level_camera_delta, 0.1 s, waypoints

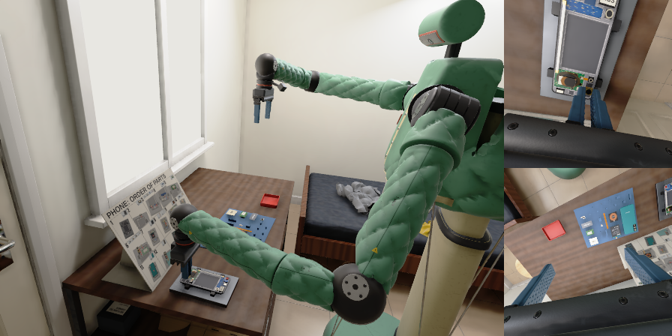R 57 216 1156, 0 100 0, -41 0 -91, 110. L -174 658 719, 0 100 0, -27 0 -96, 10. Camera 720, 2 36 93, 100 -6 0

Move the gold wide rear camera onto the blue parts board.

R500500500500500500500 L518487526500501500490
